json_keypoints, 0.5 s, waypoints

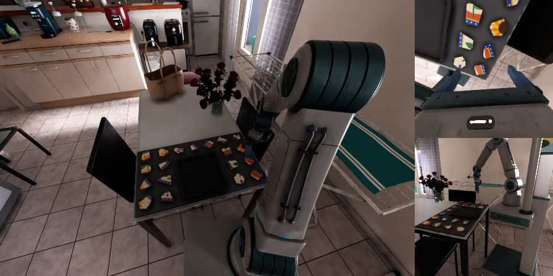R 464 -96 922, -1 0 -100, 65 -76 -1, 110. Base. Camera 3 147 1490, 67 -3 -74, -4 -100 0
{"arm": {"points": [464.9, -96.6, 1041.5, 421.4, -46.8, 922.1, 505.7, -145.8, 920.9]}, "base": [0.0, 0.0, 0.000]}

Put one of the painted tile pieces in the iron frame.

{"arm": {"points": [486.6, -102.5, 968.3, 433.8, -64.2, 848.5, 539.3, -140.2, 848.2]}, "base": [0.1, 0.0, 0.000]}
